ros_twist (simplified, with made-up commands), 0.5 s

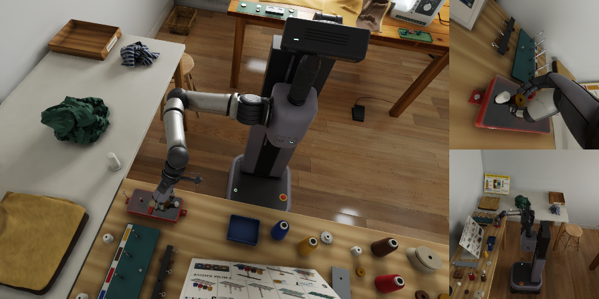R 433 -404 834, -1 0 -100, 88 -48 -1, 24, tips 15 22 104, 21 58 105, 5 59 105, -8 34 50. Base. Camera 760 -202 1728, -55 -3 -83, -14 99 6

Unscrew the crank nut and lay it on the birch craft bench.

twist: {linear: {x: 0.001, y: 0.000, z: 0.000}, angular: {x: 0.00, y: 0.00, z: -0.04}}
gripper: {position: 0.003}
thumb: {thumb_x: 0.000, thumb_y: 0.024, thumb_z: -0.004}
index: {index_x: -0.002, index_y: -0.014, index_z: -0.002}
middle: {middle_x: 0.000, middle_y: -0.015, middle_z: -0.003}
ring: {ring_x: 0.000, ring_y: 0.000, ring_z: 0.004}
cmd_vel: {linear: {x: 0.000, y: 0.000}, angular: {z: 0.000}}
